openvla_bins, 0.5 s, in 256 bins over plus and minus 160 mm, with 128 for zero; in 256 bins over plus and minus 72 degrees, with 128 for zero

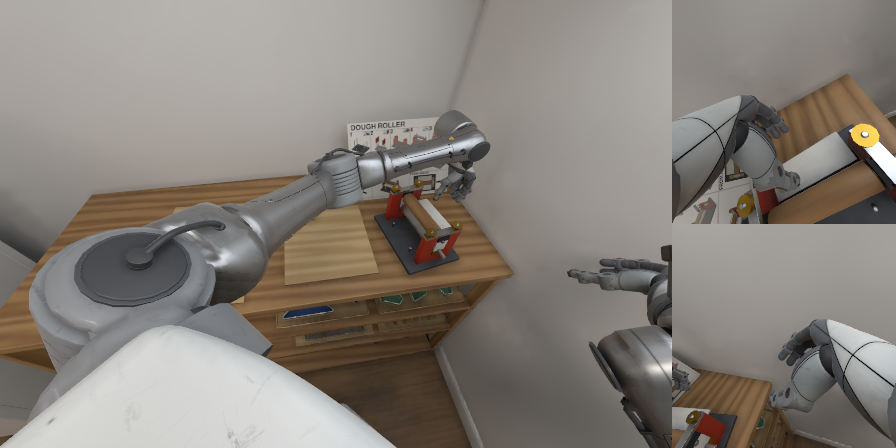R 465 84 441, -11 -3 99, 99 -11 11, 50, tips 13 18 134, 25 84 135, 6 84 136, -11 84 132. L 355 -84 779, -22 72 66, -93 7 -37, 65, tips 12 -10 134, 25 -91 135, 6 -91 135, -12 -92 131. Base. Head 36 47. Camera 689, 0 -68 -73

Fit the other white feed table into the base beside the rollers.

127 128 128 128 128 128 122 128 128 128 128 128 128 128 128 128 128 128 128 39 111 116 125 141 149 88 131 116 128 128 141 128 128 139 128 128 140 128 128 128 128 128 128
